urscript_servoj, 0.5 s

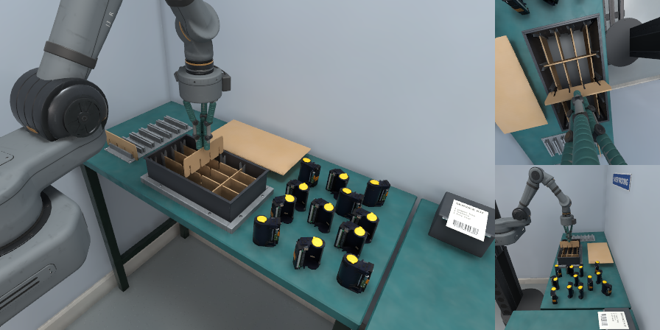R joints -11 10 27 118 -10 40 51, 539 34 149, 1 0 -100, -87 -49 -1, 7. Torso joints 799. Base. Camera -11 -466 613, 68 45 -58, 57 -82 4
servoj([-0.1853, 0.1697, 0.4725, 2.0660, -0.1764, 0.6930, 0.8944])
rq_move(241)
set_torso([0.799])
set_base([0.000, 0.000, 0.0000])

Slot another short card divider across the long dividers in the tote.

servoj([-0.1981, 0.1917, 0.6183, 2.1026, -0.1171, 0.4763, 0.9424])
rq_move(254)
